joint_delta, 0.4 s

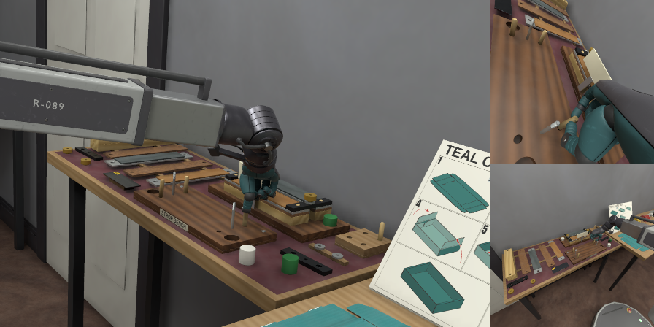R joints -5 81 118 33 -65 -66, 671 154 49, -3 -2 -100, 47 88 -3, 0, tips 18 37 104, 19 57 103, 7 32 70, -8 28 64, -17 31 56. Torso joints 665. Base. Camera 149 -1017 527, 38 88 -28, 92 -37 9

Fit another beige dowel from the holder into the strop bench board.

R500496501501503497500t501506496i502492495m500500501r500500499l500500501 B500500500
